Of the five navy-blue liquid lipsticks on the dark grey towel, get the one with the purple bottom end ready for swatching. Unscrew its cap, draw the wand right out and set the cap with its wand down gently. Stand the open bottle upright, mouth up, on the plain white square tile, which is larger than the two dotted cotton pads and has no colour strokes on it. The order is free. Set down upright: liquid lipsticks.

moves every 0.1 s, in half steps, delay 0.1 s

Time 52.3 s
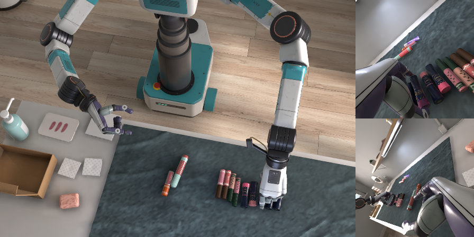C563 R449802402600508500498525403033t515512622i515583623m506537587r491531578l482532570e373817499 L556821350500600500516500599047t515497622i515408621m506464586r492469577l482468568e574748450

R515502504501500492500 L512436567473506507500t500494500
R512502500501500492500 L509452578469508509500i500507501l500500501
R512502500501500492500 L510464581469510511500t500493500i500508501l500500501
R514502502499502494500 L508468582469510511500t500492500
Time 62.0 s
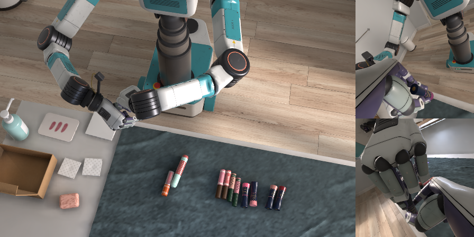C563 R456807411575558530537500407001t516530622i517560622m507533570r492529564l483531556e375808488 L456796412500600500557500418011t515475622i515435623m506464587r491468578l481468571e529772433

Lt500491500
Lt500493500i500502500
Lt500500499i500502500
R500498502 Lt501494497i501509498m500500498r500501498l501500499
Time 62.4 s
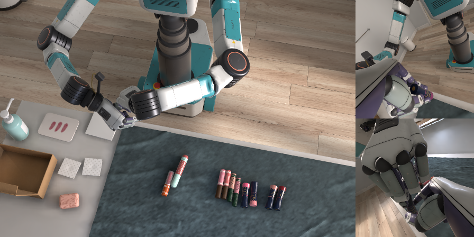C563 R456807411575559530537500407001t516530622i517560622m507533570r492529564l483531556e375808487 L456796411500600500557500418004t515470623i516437622m506464587r491468578l481468571e529773433

Lt502487495i503516496m500502496r500501496l502501496
Lt502482494i503518495m500502496
L500498500500496498500m500502496r500501496l502501496
R500500502500508500500 L500498500500484498500t502481493i502518494m500502496r500501496l502500496
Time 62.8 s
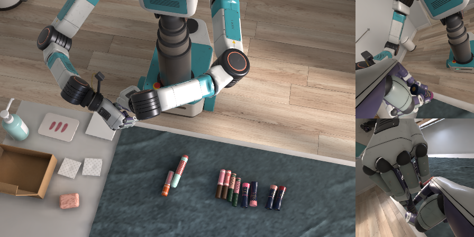C563 R456807411575559530537500407001t517530622i517560622m507533570r492529564l483531556e374808487 L456796412500600500558500418002t515470622i516439622m506466583r492469575l483469567e529773433

R498500502500516500500 L500498502500468500500m500501496r500501496l501501496
R499500504500526500500 L502498502500450502500i503517495m500501496r500501496l501501496
R499500506500532500500 L502498500500436500500t505481493m501501496r500501496l501501496e563506509
R499500506500534500500 L500498502500430500500m501501496r500501496
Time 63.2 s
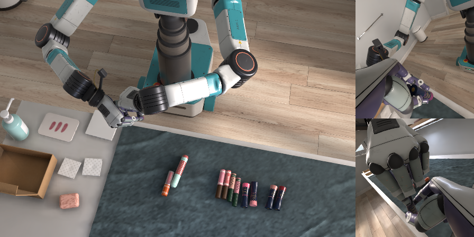C563 R456807411579559518523500403001t516531621i517561622m507533570r492529564l483531556e372808491 L457796411501600500579499439001t511469621i516440622m506467578r492471571l484470562e535774434

R499500506500536500500t502514496i501484495 L500496502498428502500t508481494m500501496r500501496
R499500506500536500500t501509498i500490497 L500496502498428502500m500501496r500501496l500499499
R501500506500536500500i500489497 L500496502498430500500
R501502506502536500500t502513496i502488497e504516513 L500498500500430500500i502516495m500500497r500500497l500499499e539484512
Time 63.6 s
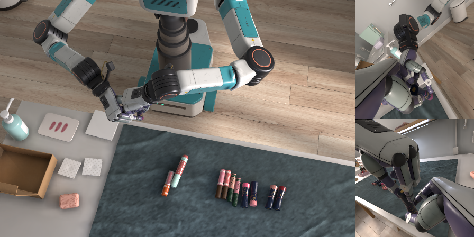C563 R456807411581559497496500400002t516530622i516560622m507533570r492529564l483531556e369810496 L457796412501600499599499490001t514470622i517440622m507469573r492472567l484470558e549775437

R501500506502536500500t502515495i502487496 L500498500500428502500
R501500506500536500500t502517494i502485495 L500496502498428502500
R503500506500536500500t502519494i502484495 L500496502498428500500t505481493i502515495m500499498r500500497
R503500506500536500500t503520493i503483495 L500496500500428500500
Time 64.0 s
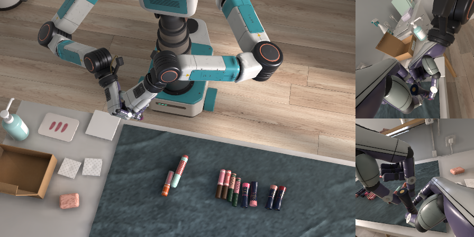C563 R456807412577559475469501405002t516530622i516559622m507533570r492529564l483531556e371814498 L457796412501600499590500543001t515470622i516440622m507468571r492472566l483469557e555772439

R503500504500536500500 L498496502500430502500
R503502504500536500500i503482494 L498498502498430500500
R505500505500536500500 L498498500498428500500i503517495r499499498
R505502505502536500500t502518494i502484495e547522478 L498498500500428500500e451480484
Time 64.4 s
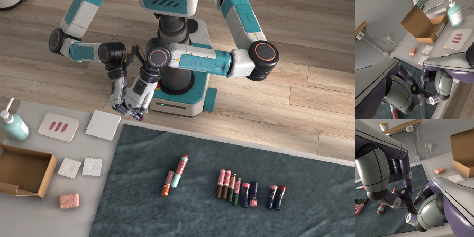C563 R456807412567558454444501417001t516530622i516560622m507533570r492529564l483531556e379821497 L457796412501600499555501584001t516469622i516439622m507468570r492472565l483469557e552769437

R507502503502536502500 L500498500500428500500
R507500503502536502500t502519493i503483494 L500498502500428500500e439470486
R507502505502536500500 L498498502500428498500e441446490
R507502505500536500500 L498498502500428498500e438432494
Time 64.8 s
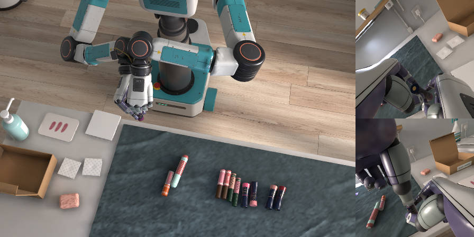C563 R456807412553558438423501436001t515531622i516560622m507533570r492529564l483531556e390826492 L456796412500600499503501600001t516469622i517439622m507468570r492471564l483469557e541764434

R507500503500534502500 L500496500500430498500e439428500
R507500503502530502500 L502498500500440498500e450436505
R505500503502524502500 L500498502500454500500e461450507
L500498502502474500500
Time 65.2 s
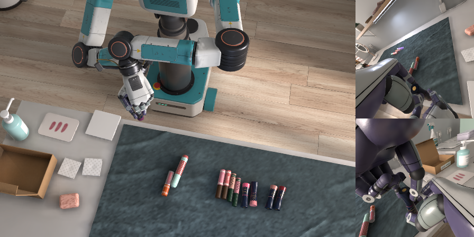C563 R456807413536558427410502457001t516531622i516561622m507533570r492529564l483531556e401828487 L456796412501600499456502590001t516469622i517439622m507468570r492471564l483469557e528750434

hold
R502502500
R502500500500500500500
Lt501486495i501514496r500500499
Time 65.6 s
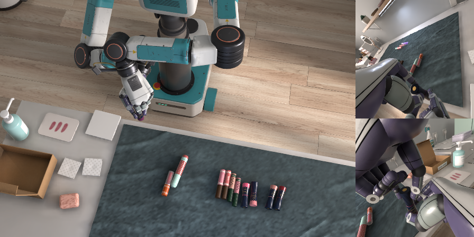C563 R456807412534559426409501459001t516531622i516561622m507533570r492529564l483531556e404828486 L457796412501600500450501587001t516469622i517439622m507468570r492471564l483469557e526747435

Lt500495499i500505499l501500500
Lt500501500i501500500r499500500l499500500
Li501500500r499500500l499500500
Lt501501500i501499500r500500499l500500501
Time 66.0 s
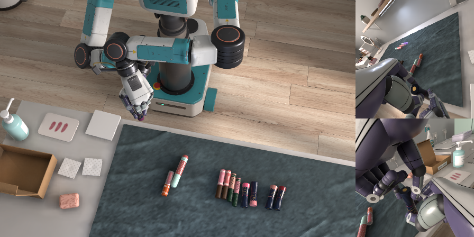C563 R456807412534559426409501459001t516531622i516561622m507533570r492529564l483531556e404828486 L456796412501600500450501587003t516471622i516437622m507468570r492471564l482469556e526747435

Li500499500r501500500l501500500
Lt500503499i499498500
Lt500506500i499493501m500500504r500500503l501500502
Lt499509500i499490501m500499507r500501505l500500508
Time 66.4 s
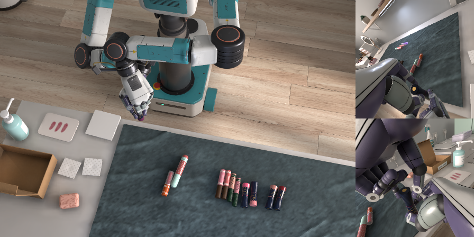C563 R456807412534559426409501459001t516531622i516561622m507533570r492529564l483531556e404828486 L456796412501600500450501587006t516473622i516435622m507468570r492471565l483469557e525747435

Lt499510500i499488500m499498512r499498509l500500506
Lt499506500m500498507r499498507l500499509
Lm500498506r499499504l500499505
Lm500499503r500499503l500498506
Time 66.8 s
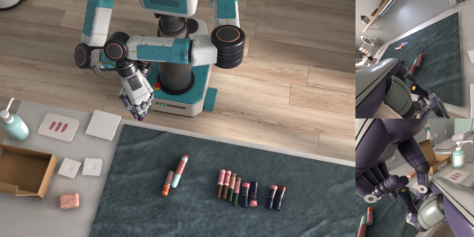C563 R456807412534559426409501459001t516531622i516561622m507533570r492529564l483531556e404828486 L456796412501600500450501587023t515482622i515423623m507466580r492470574l482469565e525747435

Lm500499503r500499503
L500494500498502500500m500499503
L500470500500512500500m500499503e512466508
R500498500500498500500 L500450502500530500500l500500502
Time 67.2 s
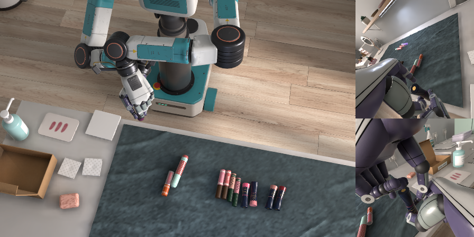C563 R456807412534559426409501459001t516531622i516561622m507533570r492529564l483531556e404828486 L456795412501600499452501588025t515483622i515422623m507464584r491469578l482468569e526747435

R498498500500486500500 L500462502500560500500m499499502
R496502499500472500500 L500488500502586500500l500500501
R495500497500466500500e446496517 L500498500502596500500m500500501e589516511
R496498499500466500500 L500500502500598500500
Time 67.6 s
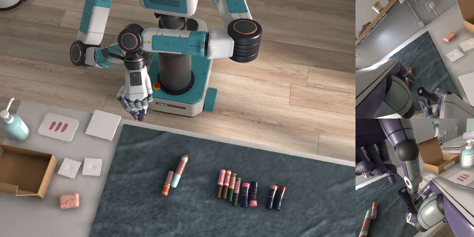C563 R456808412544559432415501447001t516531622i516561622m507533570r492529564l483531556e399827489 L456788412502600500501500600025t515483622i515422623m506464587r491469578l482468570e537742437

R498498498500466500500 L500498500500598502500
R498498498500464500500 L502498500502598502500
R495498497500466500500 L502500500502596502500e553532513
R495500497498468500500 L500500500502590502500
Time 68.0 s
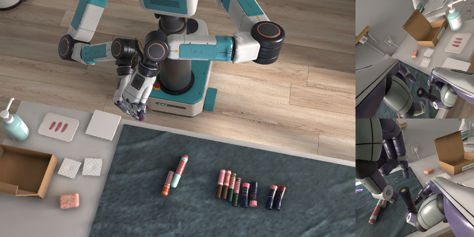C563 R456807412560559446432501426001t516531622i516561622m507533570r492529564l483531556e388825493 L456788412502600499569499573025t515483622i515422623m506464587r491469578l482468570e553749439

R497500496498466498500e452476518 L502500498509564507500
R497500496500466498500 L501502496522536512500
R497498496500466500500 L501500496529522513500
R497498496500466500500 L501500496528518511500
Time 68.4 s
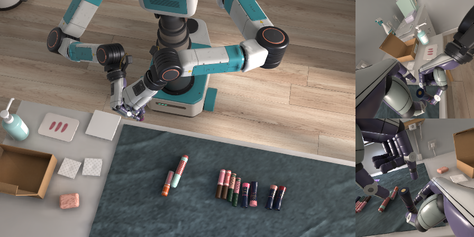C563 R456808412572559463453501412001t516531622i516561622m507533570r492529564l483531556e378821497 L456788411496599510593499537025t515483622i515422623m506464587r491469578l482468570e557755440

R497498496500466500500 L501500496528518509500
R497498496500464500500 L501502496530518509500
R499498496500464500500 L501502496530518507500
R497498496500466500500 L499502496530518507500
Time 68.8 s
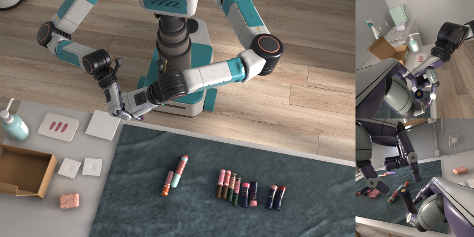C563 R456807411579559483479501402001t516531622i516561622m507533570r492529564l483531556e371814498 L457789411492594533597499524025t515483622i515422623m506464587r491469578l482468570e554762438

R499500496500466500500e482466489 L497500496527518505500
R499498496500466500500 L499500496525516504500
R500496498500478498500 L500500498516508501500
hold
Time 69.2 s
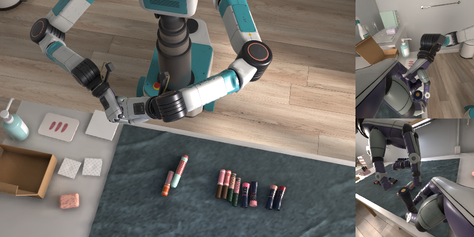C563 R456807411581559503503501400001t516531622i516561622m507533570r492529564l483531556e367807496 L456788411494585552599500511025t515483622i515422623m506464587r491469578l482468570e546766436

R500500502500498500500 L501498504500500500500
R500500500 L500500502
hold
hold
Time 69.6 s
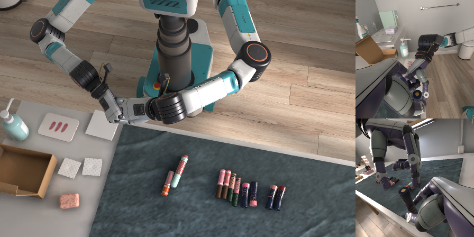C563 R456807411581558505505501400001t516531622i516561622m507533570r492529564l483531556e367806495 L456789411494585552599500511025t515483622i515422623m506464587r491469578l482468570e545767435

hold
L500516498504502499500t500498500i500503500e494504499
L502534498508502499500t500495500i500507500e494512499
L502536498t500491500i500509500
L500526500t500489500i500510500
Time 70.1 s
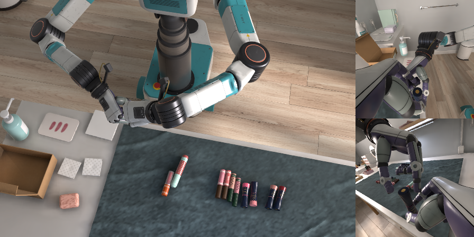C563 R456807411581558504505501400001t516531622i516561622m507533570r492529564l483531556e367806495 L457792411495583555599499510022t515481622i515425623m506464587r491469578l482468570e545768435

L500512502t500490500i501511499
Lt500490500i500505500
Lt500497500i500503500
Lt500499499
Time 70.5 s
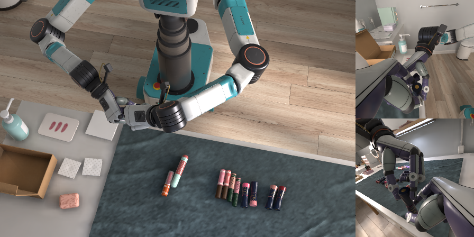C563 R456807411581558504505501400001t516531622i516561622m507533570r492529564l483531556e367806495 L457796411495583555599499510005t515470622i516436622m506464587r491469578l482468570e545770435

Lt501493497i502510498m500501497r500501497l501500498
Lt501486494i502516496m500502496r500501496l502501496
Rt501517493i503481494 Lt502484494i503517496m500502496r500501496
R500500502500502500500 L500498500500498500500t502483494m500502496r500501496l502501496
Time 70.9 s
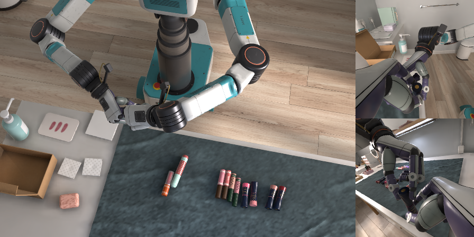C563 R456807411581558504505501400001t515531622i516561622m507533570r492529564l483531556e367806495 L457796411495583555599499510003t515469622i516438622m507465584r492469576l482468568e545770435

R501500504500516502500 L500498502500484500500t502482494i503517495m500502496r500501496l501501496
R499500506500530502500 L502498502500470500500m500501496r500501496l501501496
R501500508500536502500 L506496501500464500500m500501496r500501496l501501496
R501500506500538502500 L504498501500462500500m500501496r500501496l501500497
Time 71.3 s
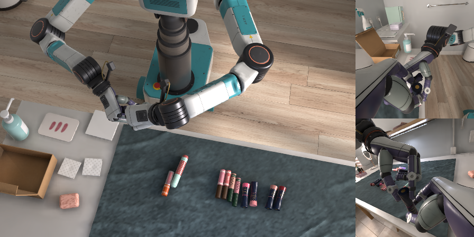C563 R456807411581559495493501400001t515531621i517560622m507533570r492529564l483531556e367808497 L457796411489583555598498522001t515469622i517439622m507467580r492471572l483470563e549770437

R503500506498536502500 L502498502500462498500m500501496r500501496e548484518
R503498506498536502500 L502496502500462498500m500501496r500501496l500499498
R503498506500538500500 L505496503500462500500
R505500505500538500500 L505498503500462500500t503482493m500500497r500500496l500499499
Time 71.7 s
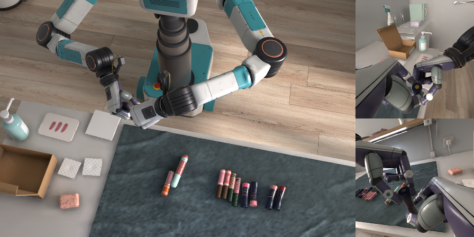C563 R456807412575560473466500406001t515531621i517561622m507533570r492529564l483531556e371814497 L457796411475583549587497549000t515468622i517438622m507468575r492472568l484470559e559768440

R505500505500536502500 L502498502500462498500
R503500508500536502500t503518494 L503498504500462498500
R503500508500536502500 L503498504498462498500m500499498r500499497l500500499
R505500505500536502500e550514471 L503498504500462498500
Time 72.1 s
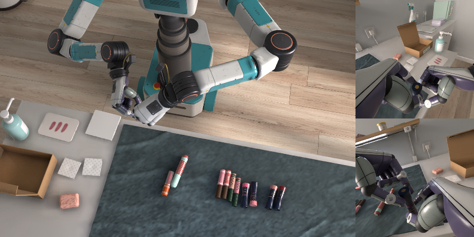C563 R456807412564560453440500420001t515531621i517560622m507533570r492529564l483531556e380821494 L457796411463584540569496572000t515468622i517438622m507468572r492472566l483469557e567764444

R507500503500538502500 L501498504500462500500
R505500503501538504500 L502498502500462500500e507476507
R507498505503536504500 L503498504500462498500
R507498505502534502500 L501498504500464498500
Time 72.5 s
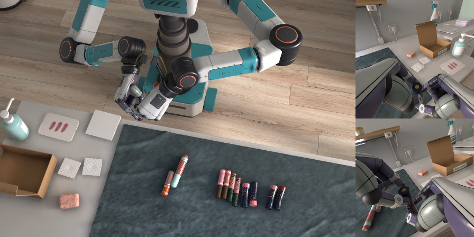C563 R456807412547561436420499440001t515531622i517560622m507533570r492529564l483531556e392824489 L457796411453584527545496589001t515468622i517438622m507467570r492471564l483469556e570759446

R505500503500530502500 L501500504500468498500
R504500501500524502500 L500498502500476498500
R502500502500514502500 L498492502500486500500
L498488502500496500500
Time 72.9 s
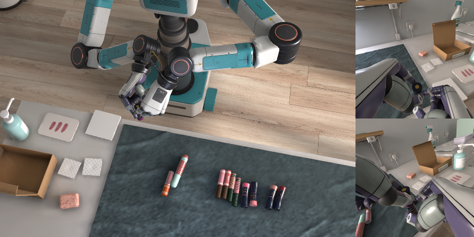C563 R456807413531562428409499460001t515531622i517560622m507533570r492529564l483531556e402825484 L457796411449585515523496597001t515468622i517438622m507467570r492471564l483469556e569757445

L500490502
hold
hold
Lt504482493l501500501
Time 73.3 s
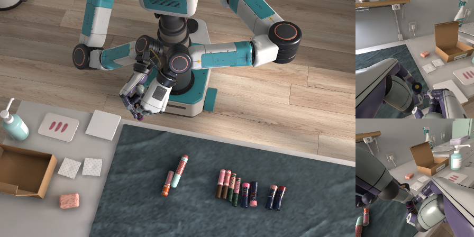C563 R456807413529562427408498461001t515531622i517560622m507533570r492529564l483531556e403825483 L457794411449585514521496598001t515468622i517438622m507467570r492471564l483469556e568757445

L500496500
L500486500
L500474500
L498466500
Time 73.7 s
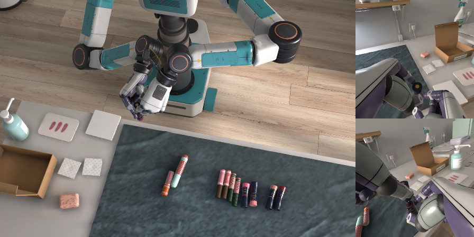C563 R456807412529562427408498461001t515531622i517560622m507533570r492529564l483531556e403825483 L457792411449585514521496598001t517468622i517438622m507467570r492471564l483469556e568756445

L500462500
L500462500
R498500500500498500500e491496497 L502462498
R480502501500492500500e468498512 L510462496495504497500e503476508
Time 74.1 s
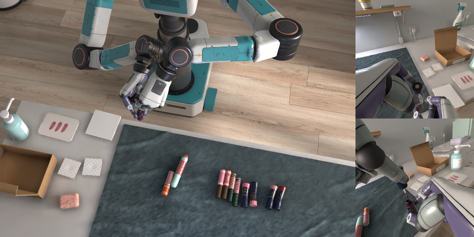C563 R456807412530562427408499461001t515531622i517560622m507533570r492529564l483531556e403825483 L457784411449585514521496598001t517468622i517438622m507467570r492471564l483469556e568753445

R460504503498488500500e444500530 L517466495491508493500t501482494
R448506505498482498500e427500545 L513486496484514489500
R440508504498478498500e416496555 L507510493479520485500
R433508501498478500500e410488564 L503522493477522484500
